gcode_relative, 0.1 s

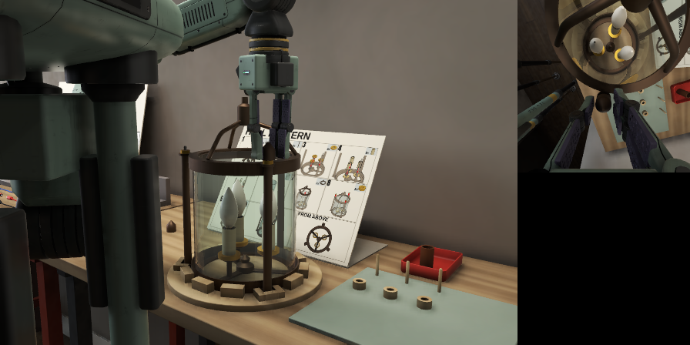R 392 -268 271, 0 0 -100, 65 -76 0, 31. Base. Camera -378 -348 367, 98 12 -18, 12 -99 0

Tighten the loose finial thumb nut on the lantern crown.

G91 G1 X0.0 Y0.0 Z0.0 A0.0 B0.0 C0.0 S19.0
